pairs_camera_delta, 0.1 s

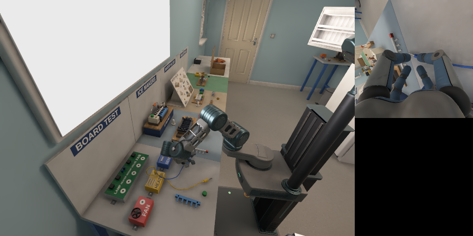R 62 243 1010, 40 35 85, -90 34 28, 28, tips 0 -24 157, 24 0 157, 0 23 157, -24 0 157. Base. Camera 824, 2 -82 -57

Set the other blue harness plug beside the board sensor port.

position x=+7 y=+7 z=+15 rotation rx=+2.7 ry=+1.5 rz=-1.6 thumb thumb_x=+0 thumb_y=+0 thumb_z=+0 index index_x=+0 index_y=+0 index_z=+0 middle middle_x=+0 middle_y=+0 middle_z=+0 ring ring_x=+0 ring_y=+0 ring_z=+0 | base forward=+0 left=+0 turn_left=+0.0
